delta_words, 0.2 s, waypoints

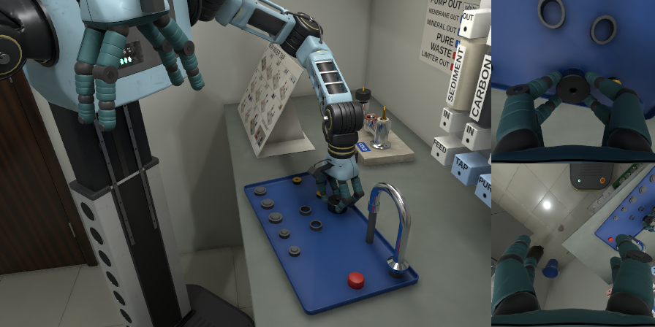R -127 141 410, 0 100 0, 61 0 79, 112, tips 19 -66 131, 19 66 131, -19 66 131, -19 -66 131. L 185 557 735, 0 100 0, -51 0 86, 30, tips 18 23 131, 19 -23 130, -19 -23 130, -19 23 131. Base. Camera 586, -4 51 86, 100 7 0

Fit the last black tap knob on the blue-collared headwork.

R right 0 L right 1 up 16 away 2 close 15t500493498i500510497m500509497r500491497 B500500500
